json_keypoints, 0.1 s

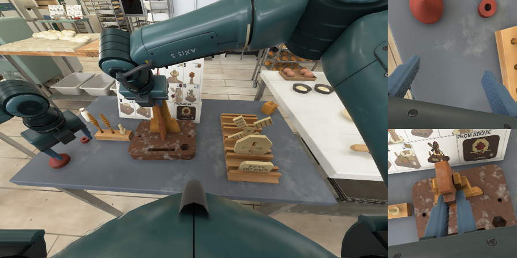R 469 123 203, 56 0 -83, 0 -100 0, 12. L 372 403 96, 13 22 -97, 86 -51 1, 86. Base. Head 0 46. Camera 110 0 448, 69 0 -72, 0 -100 0
{"right": {"points": [401.8, 123.6, 302.6, 469.5, 139.2, 203.4, 469.4, 107.4, 203.5]}, "left": {"points": [355.9, 376.3, 212.0, 417.7, 375.6, 96.3, 326.4, 429.4, 95.8]}, "base": [0.0, 0.0, 0.000], "head": [0.000, 0.803]}

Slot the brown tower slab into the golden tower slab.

{"right": {"points": [401.7, 123.6, 297.2, 468.6, 133.3, 197.5, 468.5, 113.3, 197.5]}, "left": {"points": [355.6, 376.2, 211.8, 417.4, 375.5, 96.1, 326.1, 429.3, 95.5]}, "base": [-0.2, 0.1, 0.000], "head": [-0.001, 0.801]}
